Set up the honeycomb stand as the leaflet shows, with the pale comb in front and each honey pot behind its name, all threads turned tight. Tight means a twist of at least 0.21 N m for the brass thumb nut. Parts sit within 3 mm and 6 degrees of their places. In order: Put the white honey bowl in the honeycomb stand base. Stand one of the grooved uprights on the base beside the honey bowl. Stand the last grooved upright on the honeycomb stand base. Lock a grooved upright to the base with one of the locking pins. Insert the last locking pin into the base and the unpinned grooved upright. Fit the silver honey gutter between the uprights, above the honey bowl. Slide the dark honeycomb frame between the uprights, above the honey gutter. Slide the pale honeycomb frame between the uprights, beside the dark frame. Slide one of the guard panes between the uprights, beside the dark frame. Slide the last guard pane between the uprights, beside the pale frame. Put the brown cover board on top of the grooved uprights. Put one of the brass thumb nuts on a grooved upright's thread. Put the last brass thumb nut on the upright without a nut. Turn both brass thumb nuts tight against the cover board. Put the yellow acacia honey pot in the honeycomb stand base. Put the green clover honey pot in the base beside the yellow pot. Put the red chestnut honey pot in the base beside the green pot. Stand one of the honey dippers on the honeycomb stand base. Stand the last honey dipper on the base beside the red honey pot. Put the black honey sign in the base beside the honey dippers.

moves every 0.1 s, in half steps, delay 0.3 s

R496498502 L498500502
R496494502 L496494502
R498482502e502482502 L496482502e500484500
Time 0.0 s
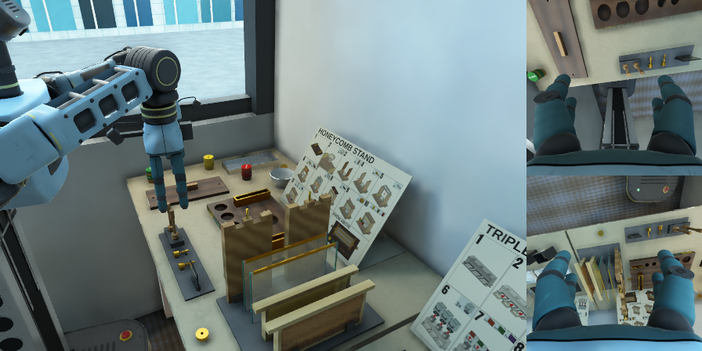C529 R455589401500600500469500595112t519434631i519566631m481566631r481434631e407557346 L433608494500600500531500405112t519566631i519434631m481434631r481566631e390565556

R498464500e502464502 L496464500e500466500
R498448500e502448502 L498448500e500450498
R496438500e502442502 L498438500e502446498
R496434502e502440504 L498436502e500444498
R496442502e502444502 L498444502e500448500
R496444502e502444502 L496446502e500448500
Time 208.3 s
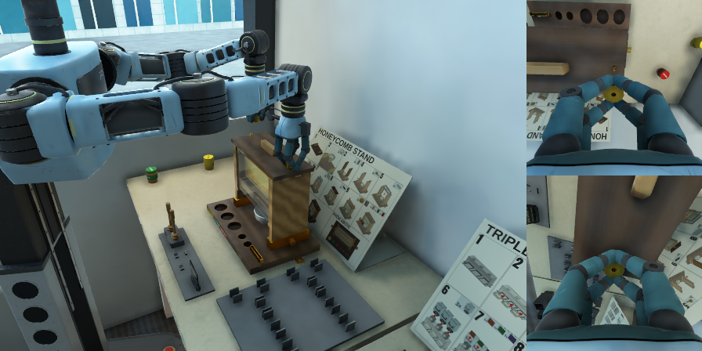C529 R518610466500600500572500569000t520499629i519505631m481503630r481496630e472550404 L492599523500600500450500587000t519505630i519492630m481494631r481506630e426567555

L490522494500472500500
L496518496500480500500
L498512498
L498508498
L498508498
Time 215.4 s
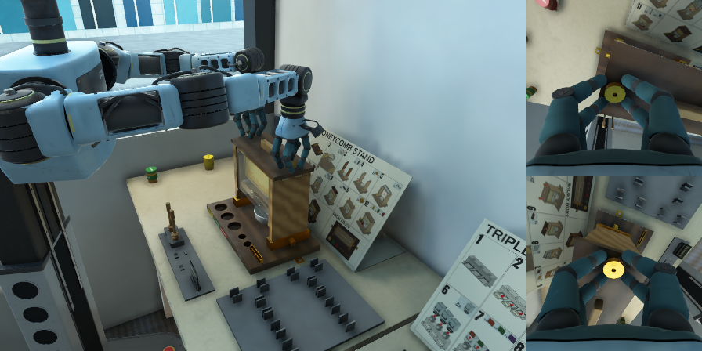C529 R518610465499600500447499415019t518483631i519518631m481518631r481482631e471549404 L489610522500600500582500443019t519517632i519482631m481482631r481518631e422566558

R498500496500360498500 L498498498500360500500
R496500496500360498500 L498498498500360500500
R496500496500358500500 L498498498500360500500
R496498496500360500500 L498500496500360500500
R498498496500360500500 L498500496500360500500
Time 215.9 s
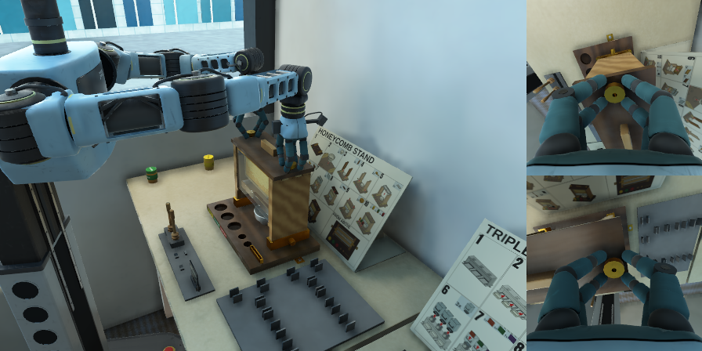C529 R518610465500600500547500412019t518483631i519518631m481518631r481482631e472549404 L489610522501600500590499544019t519517632i519482631m481482631r481518631e422567558

R498498498500360500500 L498498498500360500500
R498498498500358502500 L498498498498358500500
R496498498500358500500 L498498498498358500500
R498498496500364500500t500505500i500495500m500495500r500505500 L498500498498364500500t500494500i500505500m500505500r500495500
R498500496500392500500 L498498498500390500500
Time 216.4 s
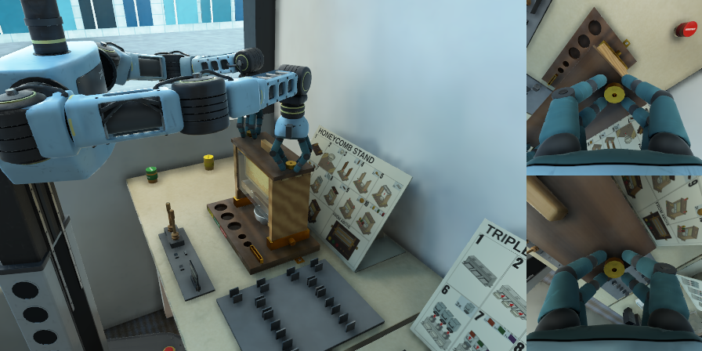C529 R518610466500600500600500498019t518483631i519518631m481518631r481482631e472550404 L489610521501600500507500600019t519517632i519482631m481482631r481518631e422569557

R498500496500424500500t500505500i500495500m500495500r500505500 L498498498500422500500t500494500i500505500m500505500r500495500
R496500498500456500500t500505500i500495500m500495500r500505500 L498498498500456500500t500494500i500505500m500505500r500495500
R496498498500478500500t500505500i500495500m500495500r500505500 L496500498500480500500t500494500i500505500m500505500r500495500
R496500496500494500500t500501500i500495500m500495500r500505500 Lt500494499i500505500m500505500r500495500
R498500496500506500500t500499500i500495500m500500499r500505500 L498500496500506500500t500499499i500505500m500503500r500495500
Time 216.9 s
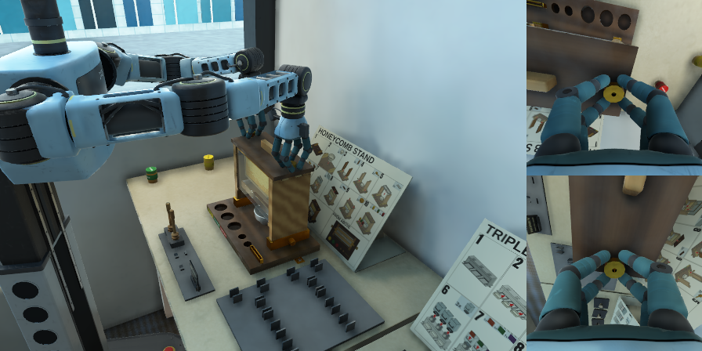C529 R518610466500600500575500566007t518489631i519512631m481512631r481488631e472551404 L489610521500600500437500577006t519510632i519488631m481488631r481512631e423570556

R498500496500528500500t500502499i500499499m500498499r500501499 L498500496500528500500i500505500m500500499r500494500
R498500496500554500500t500507497i500492496m500491496r500507496 L498500496500554500500t500496498i500504498m500505497r500496498
R496500496500588500500t500512495i500486493m500484493r500514493 L498500498500588500500t500491497i500510495m500512495r500490495
R496498496500616500500 L498498498500616500500t500489496i500513493m500514494r500487493
R496498496500632500500t500509496i500487493m500486493r500513493 L498496498502634500500t500491496i500514493m500514494r500486493
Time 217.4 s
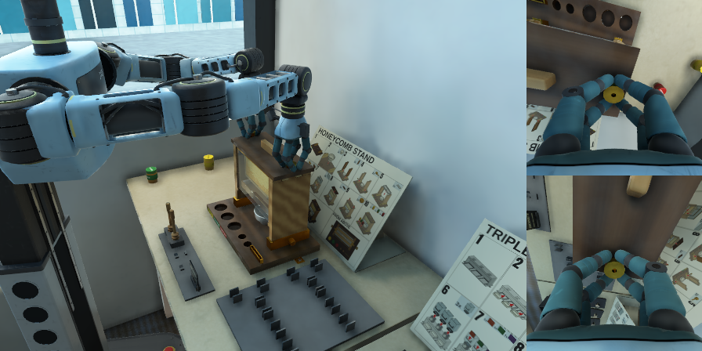C529 R518610466500600500581500558000t518492631i519508630m481510631r481492630e472551404 L489610521500600500445500584000t519507631i519492632m481491631r481508632e422570557

R496496496500640498500t500509496i500487493m500485493r500513493e498492508 L496496498502640500500t499491496i500515492m500515493r500484492
R496496496500642498500i500486492m500485492r500514492 L496496498502640500500t499491495i500517491m500516492r500483491e504486502
R496496496500642498500 L496496498500640500500
R496496496502642498500t499508496 L496496496500642500500
R496496496502642498500 L496496496500642500500
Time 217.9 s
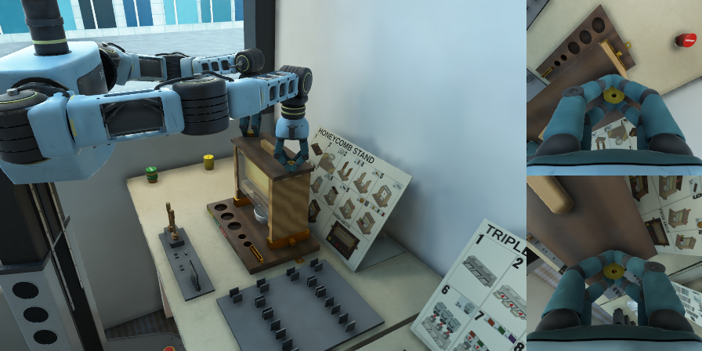C529 R518610466500600499595500468000t520497629i519503629m481504629r481496629e472550404 L489610522500600500536500593000t520500629i519494630m481497629r481505630e423569557

R496496496502642498500 L496496496500642498500
R496496496500640500500 L496496498500642498500
R496496496500640500500 L498496498500642498500
R496496496500642500500 L498496498502642500500
R496496496500642500500 L498496498502640500500
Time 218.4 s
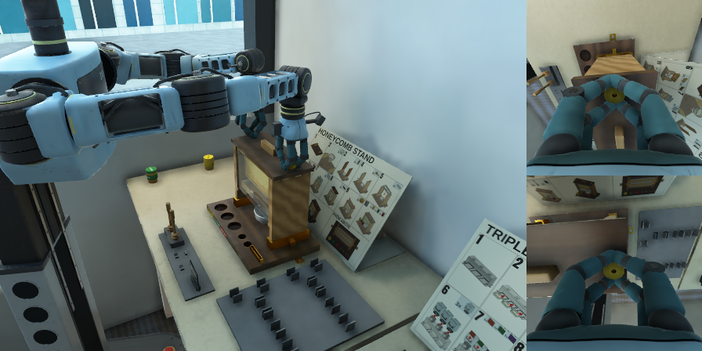C529 R518611465500600500519500402000t520497629i519503629m481504629r481496629e472549404 L489610521500600500599500515000t520500629i519494631m481499629r481506631e422567558

R498496496500642500500 L498496498500640500500i500518490r500483490
R498496496500642500500 L498496498500642500500
R496496498500642498500 L498496498500642498500
R496496498500642498500 L498496498500642498500
R496496496500640500500r500514493 L498496498500642500500
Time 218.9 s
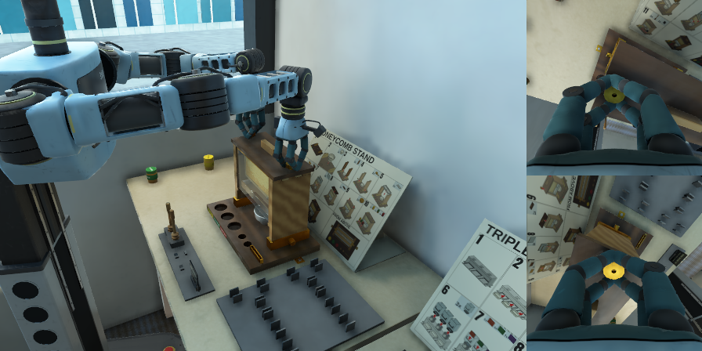C529 R518611465500600500431500427000t520497629i519503629m481504629r481496629e472549404 L489610521500600500570500429000t520500629i519494631m481499629r481506630e423566558

R496496496500640500500 L498496498500642500500
R498496496500642500500 L498496496500642500500
R496496496500642500500e496492510 L496494496500640500500
R496496496502642500500 L496494496500640500500
R496496496500642500500 L496496498500642500500
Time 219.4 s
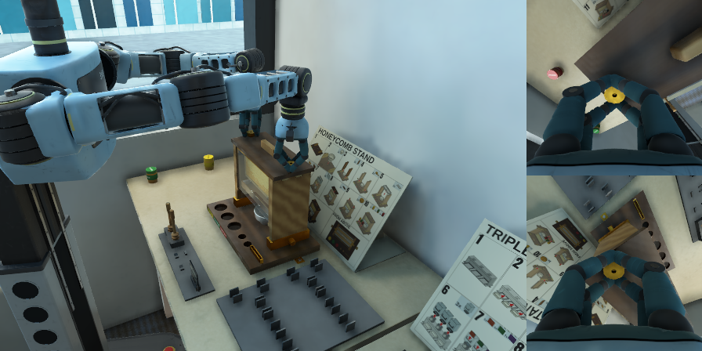C529 R518611466500600500403500524000t520497629i519503629m481504629r481497629e471548404 L489610522500600500472500404000t520499628i519494631m481499629r481506630e422565558

R496496496500642500500 L496496496500642500500
R496496496500642500500 L496496498500642500500
R496496496500634498500 L496496498500634500500
R496494496500594498500 L496496496500594500500
L496496496502550500500
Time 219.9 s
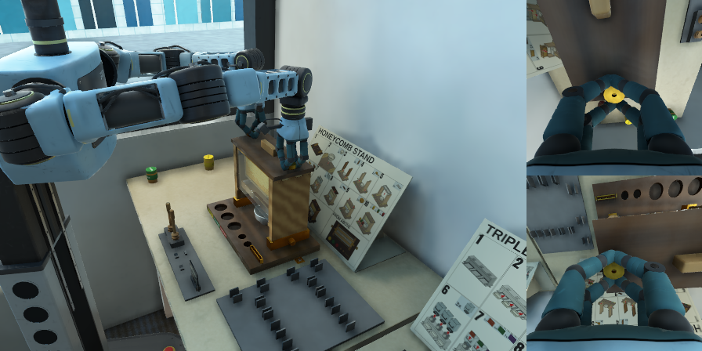C529 R518611466500600500473500596000t520497629i519503629m481504629r481497629e471546405 L489610521500600500403500477000t520499628i519493631m481499629r481506630e422564558

R496496496502516500500
Rt499507497i500489494m500488494r500511494
Rt499505498i500492496m500491496r500508496 L496496496500500500500
hold
Ri500491496r500509496
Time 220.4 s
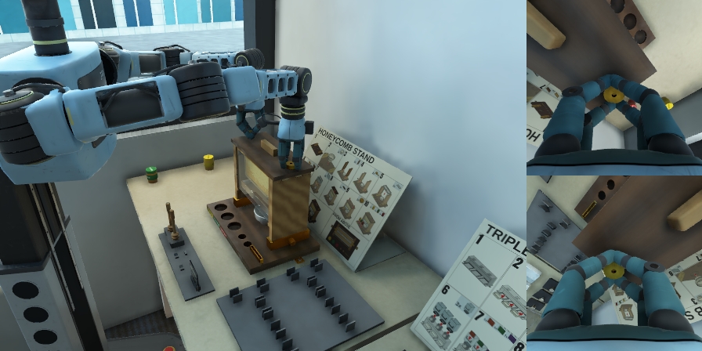C529 R518611466500600500525500597000t520496629i519503629m481504629r481497629e471545405 L489610522500600500404500529000t520499628i519493631m481499629r481506630e422563558

Rm500490495
R494494496
Rr500510495
hold
R494494496
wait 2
R494494496500498500500t499504498i500493496m500492496r500508496 Lt499495497i500516491m500510493r500485492
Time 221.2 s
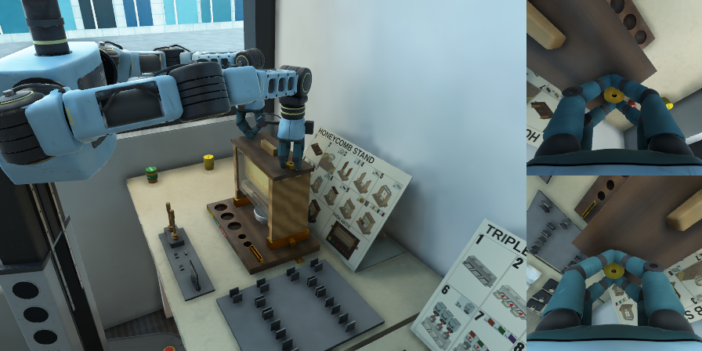C529 R518610466500600500525500597000t520496629i519503629m481505629r481496630e471545404 L489610521500600500404500529000t520499628i519493631m481499629r481506630e422563558

R494494496500496500500t499497500i500501499m500500499r500499499 L496494498500496500500t499504500i500506496m500500498r500495497
R494492496500490500500t499489501i500511501m500509501r500490501 L496494498500490500500t499515502i500494499m500488501r500507500e506490498
R494490494500478500500t499487502i500513502m500512502r500487502 L496492498500476500500t499517503i500489501m500484503r500512501e506490498
R494492494500440500500t499488502i500514502m500513502r500487502 L496492498500440500500t499516503i500488502m500484503r500513502e504496498
R496498496500400500500t500494501i500508501m500510501r500490501 L498496496500400500500t499509501i500491501m500488502r500508501
R498500498500372500500t500499500i500503500m500507500r500497500 L500500498500372500500t499502500i500497500m500496500r500503500
R500500498500362500500m500501500 L500500498500362500500t500499500m500501500
